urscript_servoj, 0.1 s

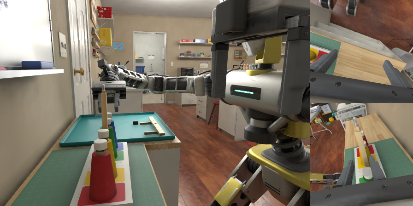R joints 82 59 -71 94 -45 61 -55, 490 -141 184, 13 88 -46, 99 -14 0, 36. L joints 138 57 -101 108 125 -110 55, 340 253 269, 0 0 -100, 0 100 0, 110. Torso joints 225. Base. Camera 535 459 304, -30 -94 -18, -95 31 0
servoj([1.4314, 1.0235, -1.2385, 1.6439, -0.7827, 1.0608, -0.9629]) # right
rq_move(171) # right
servoj([2.4149, 0.9917, -1.7621, 1.8788, 2.1796, -1.9188, 0.9520]) # left
rq_move(0) # left
set_torso([0.225])
set_base([0.000, 0.000, 0.0000])

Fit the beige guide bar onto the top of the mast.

servoj([1.4598, 1.1560, -1.2281, 1.7213, -0.8034, 1.1721, -0.9461]) # right
